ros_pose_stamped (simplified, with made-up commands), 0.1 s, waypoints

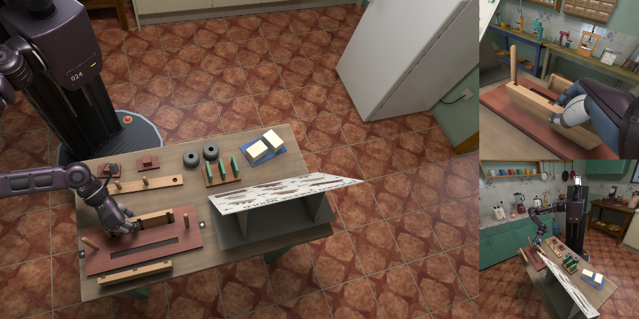R 531 -232 70, 37 30 -88, 84 -51 18, 10, tips 13 26 106, 17 50 105, 3 49 105, -8 34 56, -17 33 50. Base. Camera 850 -314 986, -20 42 -88, 79 60 11
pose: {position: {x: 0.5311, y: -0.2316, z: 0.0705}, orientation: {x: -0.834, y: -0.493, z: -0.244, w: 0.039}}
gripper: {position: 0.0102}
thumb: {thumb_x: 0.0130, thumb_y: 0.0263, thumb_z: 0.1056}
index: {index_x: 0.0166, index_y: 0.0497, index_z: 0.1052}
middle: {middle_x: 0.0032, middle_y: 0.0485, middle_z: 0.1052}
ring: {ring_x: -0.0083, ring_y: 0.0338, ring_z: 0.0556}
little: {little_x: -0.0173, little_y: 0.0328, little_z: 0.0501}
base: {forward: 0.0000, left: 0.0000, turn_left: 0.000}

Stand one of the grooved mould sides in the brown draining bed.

pose: {position: {x: 0.5359, y: -0.2344, z: 0.0671}, orientation: {x: -0.842, y: -0.481, z: -0.226, w: 0.093}}
gripper: {position: 0.0000}
thumb: {thumb_x: 0.0137, thumb_y: 0.0433, thumb_z: 0.1001}
index: {index_x: 0.0165, index_y: 0.0401, index_z: 0.1017}
middle: {middle_x: 0.0038, middle_y: 0.0404, middle_z: 0.1012}
ring: {ring_x: -0.0084, ring_y: 0.0336, ring_z: 0.0554}
little: {little_x: -0.0178, little_y: 0.0328, little_z: 0.0497}
base: {forward: 0.0001, left: -0.0001, turn_left: 0.000}
